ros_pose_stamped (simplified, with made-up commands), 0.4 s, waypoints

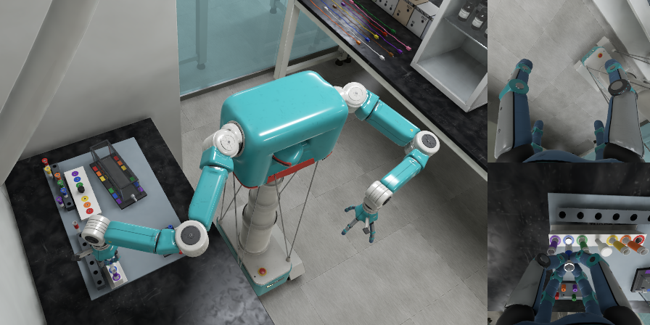R 96 -721 139, -1 1 -100, -74 68 1, 8, tips 0 -10 123, 11 0 123, 0 11 123, -11 0 123. L 394 144 152, 0 0 -100, 0 -100 0, 126, tips 0 73 123, 73 0 123, 0 -73 123, -73 0 123. Base. Camera 780 -725 1483, -50 37 -79, 49 86 9
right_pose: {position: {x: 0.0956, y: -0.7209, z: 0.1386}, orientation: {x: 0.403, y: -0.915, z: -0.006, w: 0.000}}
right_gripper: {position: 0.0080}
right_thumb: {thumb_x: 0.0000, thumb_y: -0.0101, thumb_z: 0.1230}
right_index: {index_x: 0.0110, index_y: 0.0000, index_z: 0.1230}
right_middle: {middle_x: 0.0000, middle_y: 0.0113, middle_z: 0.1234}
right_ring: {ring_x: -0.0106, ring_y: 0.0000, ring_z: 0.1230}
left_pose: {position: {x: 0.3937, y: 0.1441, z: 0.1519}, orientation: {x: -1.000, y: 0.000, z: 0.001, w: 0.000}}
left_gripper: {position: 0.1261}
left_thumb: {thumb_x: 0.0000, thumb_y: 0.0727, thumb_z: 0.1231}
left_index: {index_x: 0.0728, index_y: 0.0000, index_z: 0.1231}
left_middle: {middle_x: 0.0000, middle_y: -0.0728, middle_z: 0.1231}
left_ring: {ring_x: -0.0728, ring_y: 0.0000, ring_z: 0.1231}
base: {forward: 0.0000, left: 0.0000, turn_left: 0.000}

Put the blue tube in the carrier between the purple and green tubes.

right_pose: {position: {x: 0.0963, y: -0.7211, z: 0.1109}, orientation: {x: 0.403, y: -0.915, z: -0.002, w: 0.000}}
right_gripper: {position: 0.0000}
right_thumb: {thumb_x: 0.0000, thumb_y: 0.0035, thumb_z: 0.1149}
right_index: {index_x: -0.0080, index_y: 0.0000, index_z: 0.1108}
right_middle: {middle_x: 0.0000, middle_y: -0.0091, middle_z: 0.1103}
right_ring: {ring_x: 0.0081, ring_y: 0.0000, ring_z: 0.1111}
left_pose: {position: {x: 0.3938, y: 0.1436, z: 0.1528}, orientation: {x: -1.000, y: 0.000, z: 0.000, w: 0.000}}
